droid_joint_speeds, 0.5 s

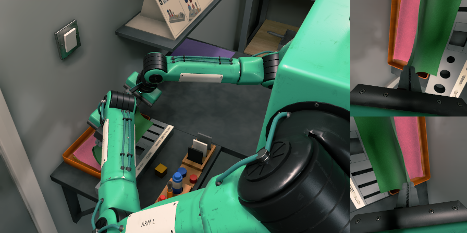R joints 25 28 -37 92 22 -75 -55, 640 -231 110, 43 0 -90, 90 0 43, 2. L joints 39 4 -61 77 14 -79 -32, 637 -41 112, 43 0 -90, -90 1 -43, 2. Torso joints 845. Base. Camera 95 525 947, 33 -64 -69, -88 -47 2

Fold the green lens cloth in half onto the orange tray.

[0.08, -0.09, -0.03, -0.28, 0.01, 0.12, -0.06, 1.00, 0.04, -0.08, 0.01, -0.29, 0.04, 0.18, -0.08, 1.00, 0.000, 0.000, 0.000, 0.000]
